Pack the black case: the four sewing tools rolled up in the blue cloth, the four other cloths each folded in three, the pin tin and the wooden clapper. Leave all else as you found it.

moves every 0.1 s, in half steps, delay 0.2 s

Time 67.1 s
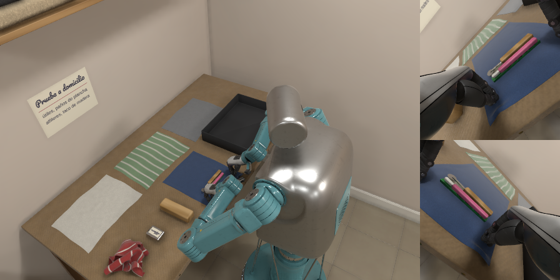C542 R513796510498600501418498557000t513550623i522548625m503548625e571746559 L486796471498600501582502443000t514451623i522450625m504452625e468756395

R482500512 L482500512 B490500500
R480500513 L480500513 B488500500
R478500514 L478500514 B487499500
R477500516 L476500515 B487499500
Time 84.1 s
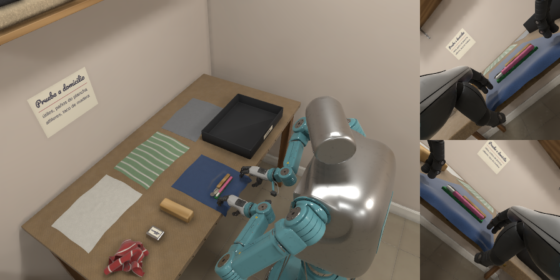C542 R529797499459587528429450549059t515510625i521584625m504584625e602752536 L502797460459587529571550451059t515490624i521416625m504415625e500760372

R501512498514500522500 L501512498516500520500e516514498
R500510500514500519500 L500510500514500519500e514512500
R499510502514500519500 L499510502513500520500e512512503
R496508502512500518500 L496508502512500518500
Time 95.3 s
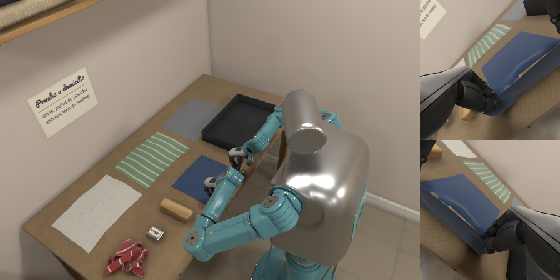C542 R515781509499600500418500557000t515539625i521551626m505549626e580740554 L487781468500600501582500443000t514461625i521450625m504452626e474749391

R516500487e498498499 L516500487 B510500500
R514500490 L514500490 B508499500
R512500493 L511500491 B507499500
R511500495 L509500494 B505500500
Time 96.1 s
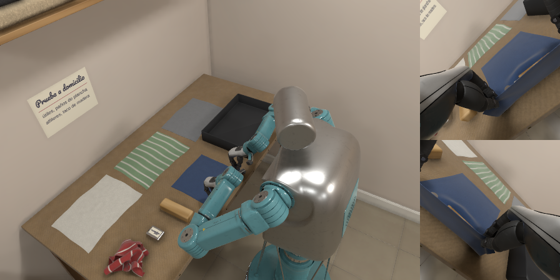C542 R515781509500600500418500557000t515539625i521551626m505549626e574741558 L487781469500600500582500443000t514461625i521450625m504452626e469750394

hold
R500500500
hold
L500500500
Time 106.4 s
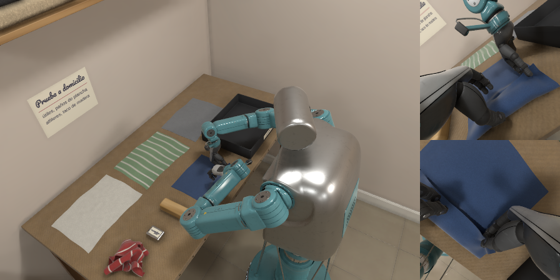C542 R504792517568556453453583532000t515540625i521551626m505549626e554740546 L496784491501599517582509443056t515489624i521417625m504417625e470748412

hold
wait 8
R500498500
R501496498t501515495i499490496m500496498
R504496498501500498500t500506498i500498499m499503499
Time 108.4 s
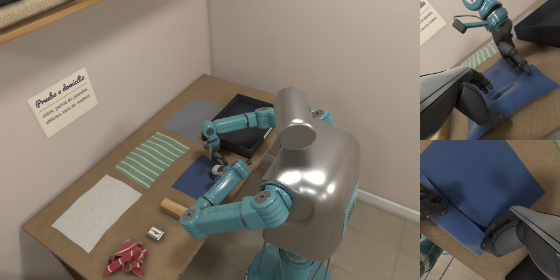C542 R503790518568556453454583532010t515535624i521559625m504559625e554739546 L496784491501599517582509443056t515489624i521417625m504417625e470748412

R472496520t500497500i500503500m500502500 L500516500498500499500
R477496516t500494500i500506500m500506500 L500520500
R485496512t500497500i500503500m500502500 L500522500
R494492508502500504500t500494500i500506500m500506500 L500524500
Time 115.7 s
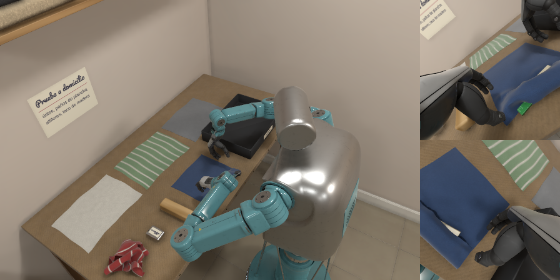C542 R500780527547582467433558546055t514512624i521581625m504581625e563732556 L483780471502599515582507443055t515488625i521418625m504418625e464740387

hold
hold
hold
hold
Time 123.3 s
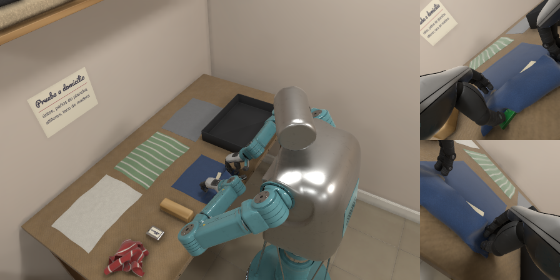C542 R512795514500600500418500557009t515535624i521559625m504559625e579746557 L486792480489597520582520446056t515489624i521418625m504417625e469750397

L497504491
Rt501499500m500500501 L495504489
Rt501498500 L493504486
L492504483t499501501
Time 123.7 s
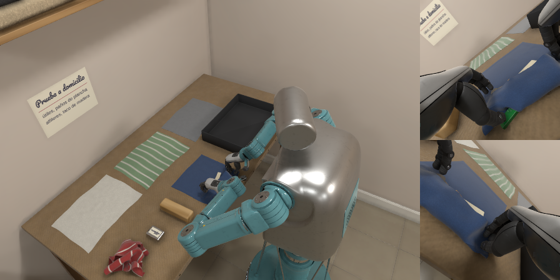C542 R512796514500600500418500557009t515535624i521559625m504559625e579746557 L485792479489597520582520446056t516489624i521418625m504417625e469750396

R500504500 L493504481
L493504481
L492504480t498502500
Rt500499501 L491504482t497502500
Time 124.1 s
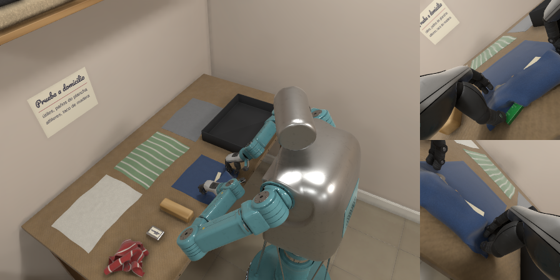C542 R512795514500600500418500557010t515534624i521559625m504559625e579746557 L484792476489597520582520446056t517489625i521418625m504417625e468749392

L491502484t499501499
Ri500502501m500502501 L494500487t500499499
L496500488
L497500491
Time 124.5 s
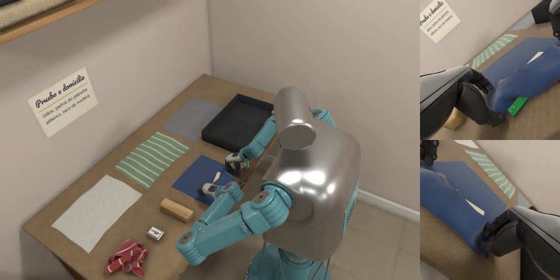C542 R512795514500600500418500557009t515534625i521559625m504559625e579746557 L482792472489597520582521446057t514490625i521418625m504417625e468748388

hold
L498500499
hold
Rm500502500
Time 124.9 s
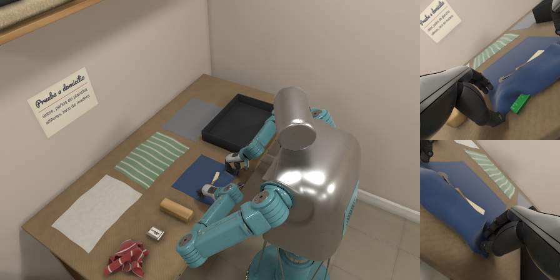C542 R512795514500600500418500557010t515534625i521559626m504559625e579746557 L482792471489597520582521446056t515489624i521418625m504417625e468747385

hold
hold
Rm500502501
hold
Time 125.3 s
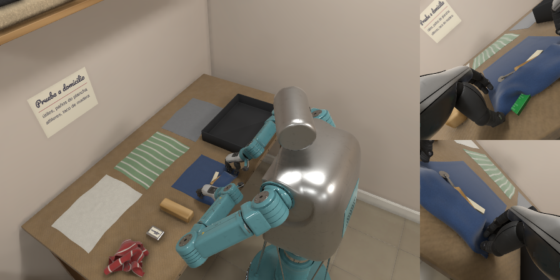C542 R512795514500600500418500557010t515534625i521559626m504560625e579746557 L481792471489597520582521446056t515489624i521418625m504417625e468747385

Rt501499500i501501500m500501501
hold
hold
hold
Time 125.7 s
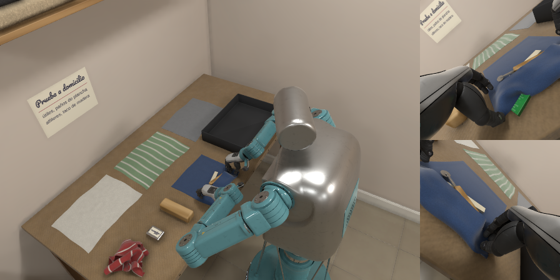C542 R512795514500600500418500557010t515534624i521559626m504560625e579746557 L481792471489597520582521446056t515489624i521418625m504417625e468747385

Ri500501500
hold
hold
Ri499501500
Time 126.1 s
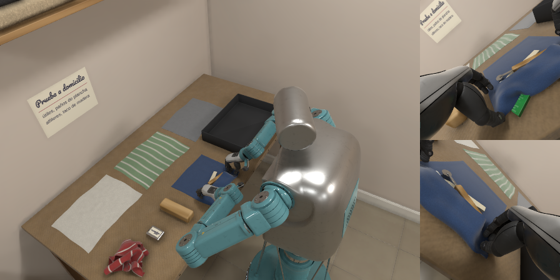C542 R512795514500600500418500557010t515534624i522559625m504560625e579746557 L481792471489597520582521446056t515489624i521418625m504417625e468747385

hold
Rm500501500
hold
hold
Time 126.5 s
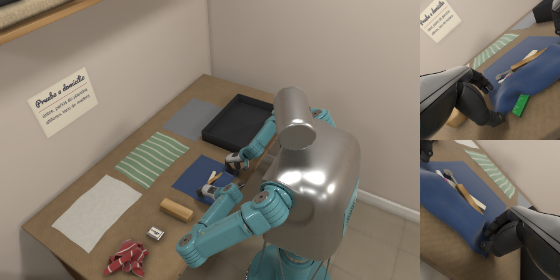C542 R512795514500600500418500557011t515534624i521560625m504560625e579746557 L481792471489597520582521446056t515489624i521418625m504417625e468747385

hold
Rm500500501
hold
Ri501500501
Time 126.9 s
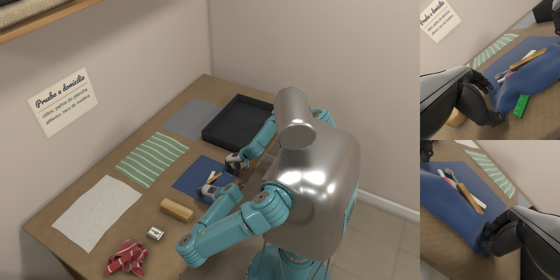C542 R512795514500600500418500557011t515534624i521560625m504560625e579746557 L481792471489597520582521446056t515489624i521418625m504417625e468747385

hold
Rt500499500i500499500
hold
hold
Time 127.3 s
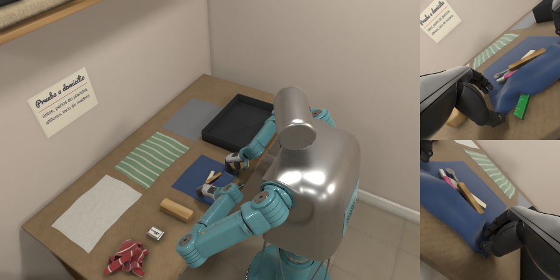C542 R512795514500600500418500557010t515534624i521559626m504559625e579746557 L481792471489597520582521446056t515489624i521418625m504417625e468747385

hold
hold
hold
hold
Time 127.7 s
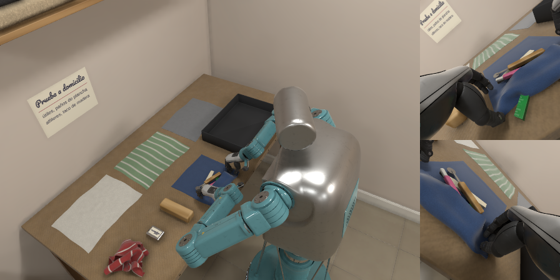C542 R512795514500600500418500557010t515534624i521559625m504559625e579746557 L481792471489597520582521446056t515489624i521418625m504417625e468747385

Rm500501500
Rt501500500
hold
hold
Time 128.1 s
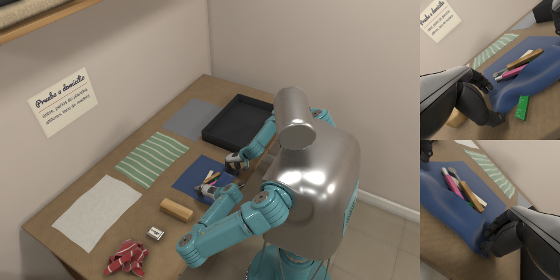C542 R512795514500600500418500557010t515534624i521559625m504559625e579746557 L481792471489597520582521446056t515489624i521418625m504417625e468747385

hold
Rt500500501i501500500
hold
hold
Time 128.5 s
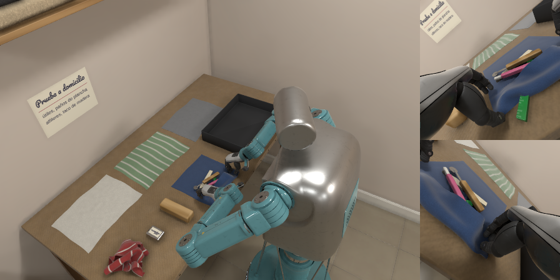C542 R512795514500600500418500557010t515534624i521559625m504559625e579746557 L481792471489597520582521446056t515489624i521418625m504417625e468747385

hold
hold
Rt501500500i499500500
hold
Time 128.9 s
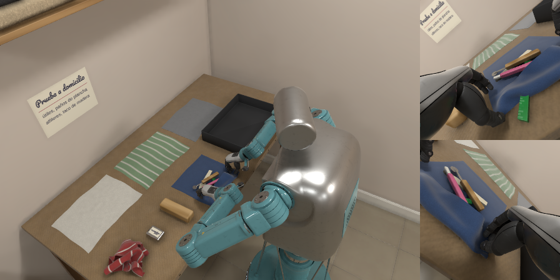C542 R512795514500600500418500557010t515535625i522559625m504560625e579746557 L481792471489597520582521446056t515489624i521418625m504417625e468747385

hold
Rt501500500
Rt501499500
Rt501499499
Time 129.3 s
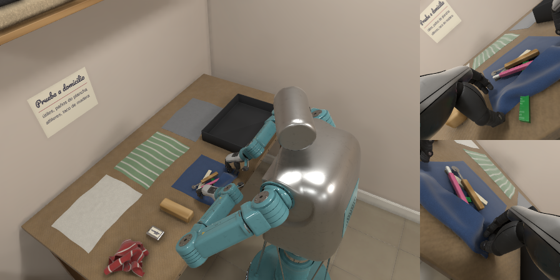C542 R512795514500600500418500557010t515535625i521559625m504560625e579746557 L481792471489597520582521446056t515489624i521418625m504417625e468747385

hold
hold
hold
Rm499500501
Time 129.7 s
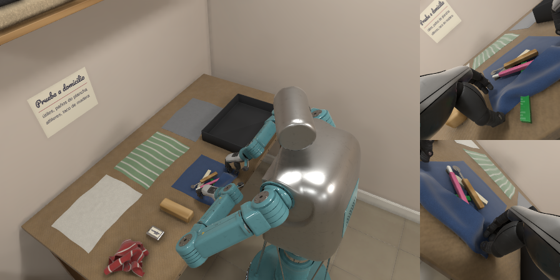C542 R512795514500600500418500557010t515534624i521559625m504560625e579746557 L481792471489597520582521446056t515489624i521418625m504417625e468747385

hold
Ri500501500
Rt500500501m500501501
hold
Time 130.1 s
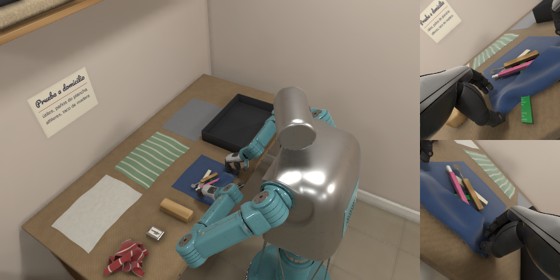C542 R512795514500600500418500557010t516534624i521559625m503559625e579746557 L481792471489597520582521446056t515489624i521418625m504417625e468747385

hold
Rt499500500
Rm501501500
hold
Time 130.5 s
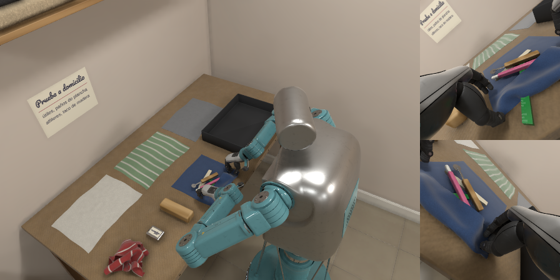C542 R512795514500600500418500557010t516534625i521560625m504559626e579746557 L481792471489597520582521446056t515489624i521418625m504417625e468747385

hold
hold
Ri500499500
hold
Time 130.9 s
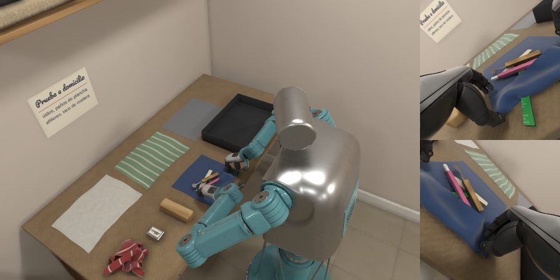C542 R512795514500600500418500557010t515535624i521560625m505559625e579746557 L481792471489597520582521446056t515489624i521418625m504417625e468747385

hold
hold
Rm499501501
hold
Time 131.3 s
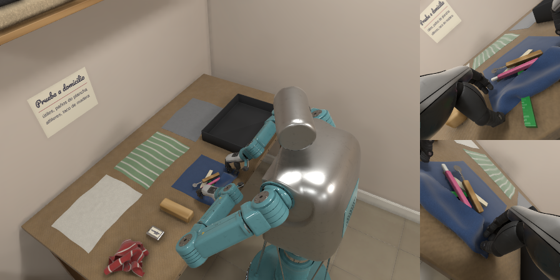C542 R512795514500600500418500557010t515534624i521559625m505559625e579746557 L481792471489597520582521446056t515489624i521418625m504417625e468747385

hold
hold
Ri501500500
hold
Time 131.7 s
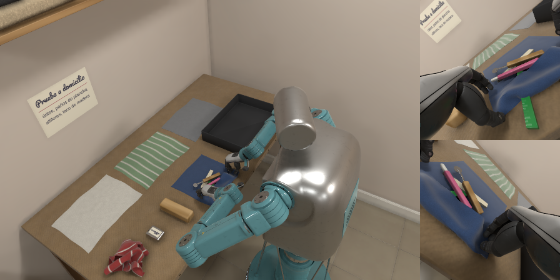C542 R512795514500600500418500557010t515534624i521559625m504559625e579746557 L481792471489597520582521446056t515489624i521418625m504417625e468747385

hold
Ri500501500
Rm500501500
hold
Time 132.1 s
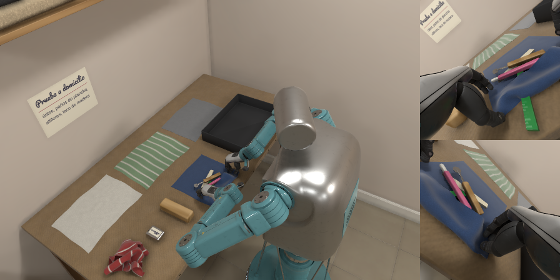C542 R512795514500600500418500557010t515534624i522559625m504559625e579746557 L481792471489597520582521446056t515489624i521418625m504417625e468747385

hold
Ri499501500m501501500
hold
Rt499499500
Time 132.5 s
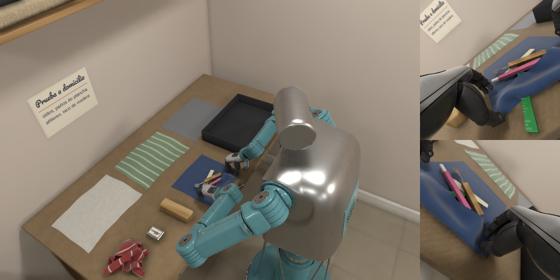C542 R512795514500600500418500557010t515535624i522559625m504559625e579746557 L481792471489597520582521446056t515489624i521418625m504417625e468747385

Rm500501501
hold
Ri500500501
hold
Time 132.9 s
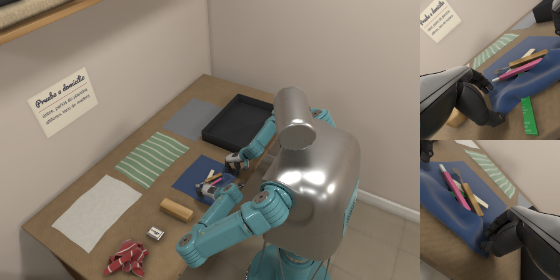C542 R512796514500600500418500557010t515535624i521560625m505560625e579746557 L481792471489597520582521446056t515489624i521418625m504417625e468747385

hold
Ri501500500
Rm499501501
hold
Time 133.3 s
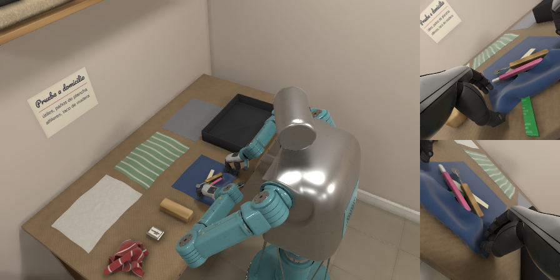C542 R512795514500600500418500557010t515534624i521559626m505560625e579746557 L481792471489597520582521446056t515489624i521418625m504417625e468747385

hold
hold
hold
hold
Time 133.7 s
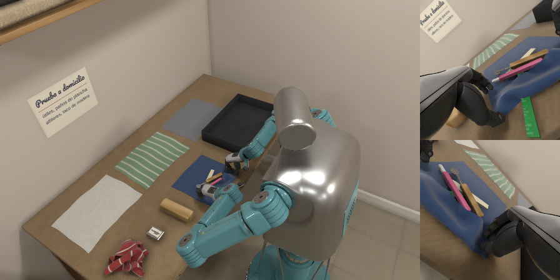C542 R512795514500600500418500557010t515534624i521559626m504559625e579746557 L481792471489597520582521446056t515489624i521418625m504417625e468747385

hold
Rt500499500
Ri500501499m500501500
hold
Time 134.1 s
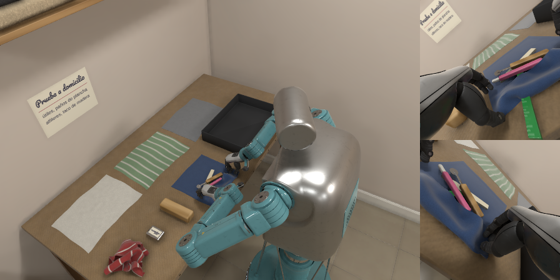C542 R512795514500600500418500557010t515534624i521559626m504559625e579746557 L481792471489597520582521446056t515489624i521418625m504417625e468747385

Rt500500501i499501500
hold
hold
Ri500499500m501501501
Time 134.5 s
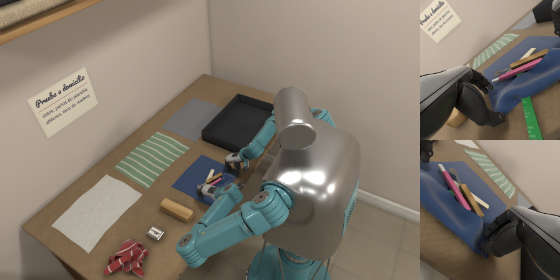C542 R512795514500600500418500557010t515534624i521560625m504559625e579746557 L481792471489597520582521446056t515489624i521418625m504417625e468747385

hold
Rt501499500
hold
hold
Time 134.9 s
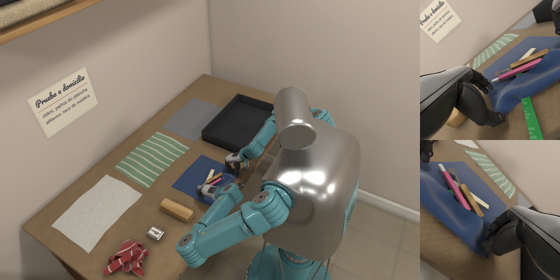C542 R512795514500600500418500557010t515535625i521559625m505560625e579746557 L481792471489597520582521446056t515489624i521418625m504417625e468747385

hold
Rm499501500
hold
hold
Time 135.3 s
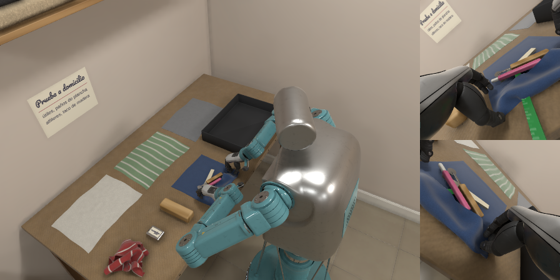C542 R512795514500600500418500557010t515534625i521559625m505559625e579746557 L481792471489597520582521446056t515489624i521418625m504417625e468747385

hold
hold
Rt500499499
hold
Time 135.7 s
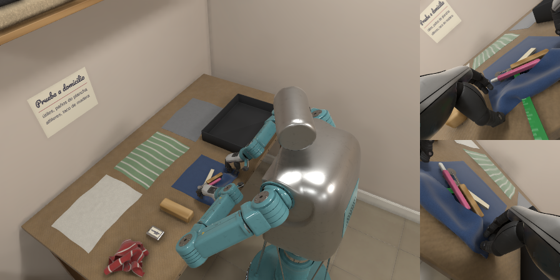C542 R512795514500600500418500557010t515535625i521559625m504560625e579746557 L481792471489597520582521446056t515489624i521418625m504417625e468747385

Ri501500500m500500501
Rt500499500
hold
Rt500500501
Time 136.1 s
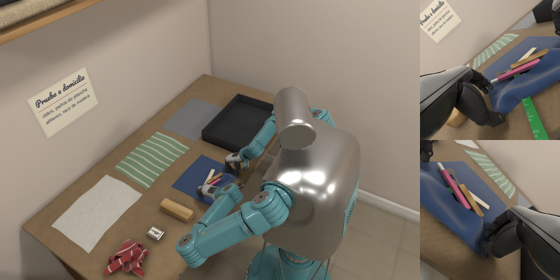C542 R512796514500600500418500557010t515534624i521559625m504559625e579746557 L481792471489597520582521446056t515489624i521418625m504417625e468747385

hold
Ri500501501
Rt500501500
Ri499501500
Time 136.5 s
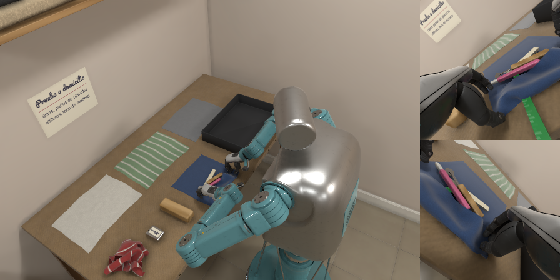C542 R512795514500600500418500557010t515534624i522559625m504559625e579746557 L481792471489597520582521446056t515489624i521418625m504417625e468747385

hold
Rm501501500
Lt500502500i500497500m500498500
L500490500
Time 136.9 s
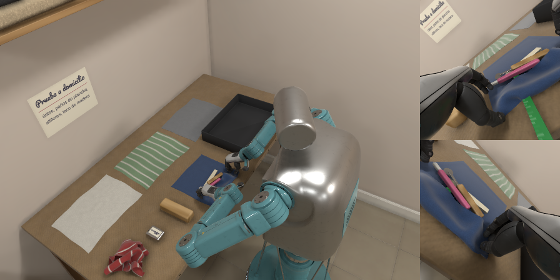C542 R512795514500600500418500557010t515534624i521560625m504559626e579746557 L481792471489597520582521446056t515489624i521418625m504417625e468747385

L500480500e492486504
L500472500t501503500i500497500m500497500
L500470500t501502500i500499500m500498500
Ri501500500m499501500 L500472500t500505500i500496500m500496500
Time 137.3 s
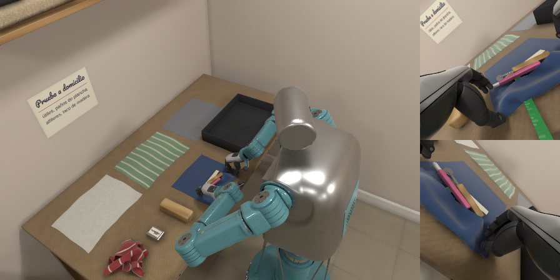C542 R512795514500600500418500557010t515535624i521560625m505559625e579746557 L481789471489597520582521446060t515491624i521415625m504415625e467746386

L499476502
Rm499501501 L499486502
Lm500499500
hold
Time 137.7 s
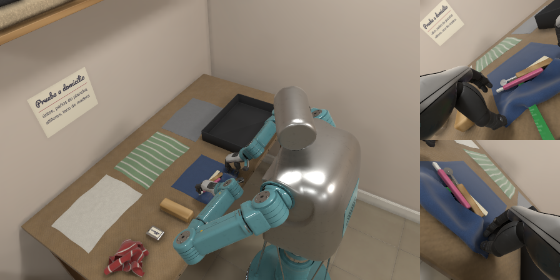C542 R512795514500600500418500557010t515535624i521560625m504560625e579746557 L481784471489597520582521446069t515495624i521411625m504411625e466744386

Ri500499500
Rt500499500
hold
Ri499500500 Lt500501500i499498500m500503499
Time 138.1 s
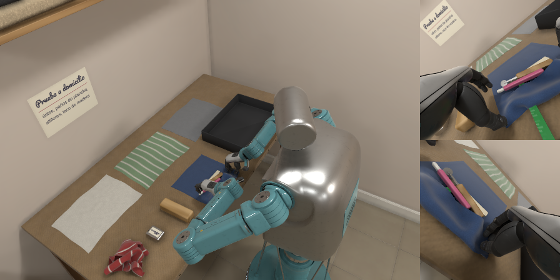C542 R512795514500600500418500557010t515535624i522559625m504559625e579746557 L481784471489597520582521446070t515496624i521411625m504411625e466744387

Lt500505501i497493501m500520493
Lt501511500i496488499m501537476
Lt500514499i495487498m502538462
Rm501501500 Lm502522460
